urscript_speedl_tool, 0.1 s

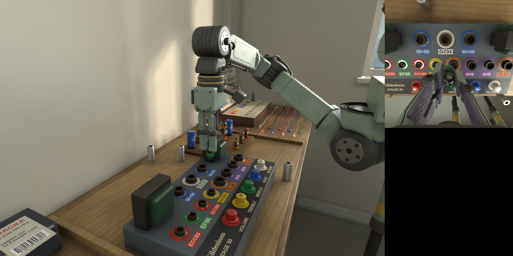R 45 236 579, 1 100 0, 47 0 88, 18. Base. Camera 432, 0 32 95, 100 1 0

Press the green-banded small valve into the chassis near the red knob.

speedl(in_tool([-0.039, -0.237, 0.033, 0.00, 0.00, 0.00]), a=5)
rq_move(255)
set_base([0.000, 0.000, 0.00])
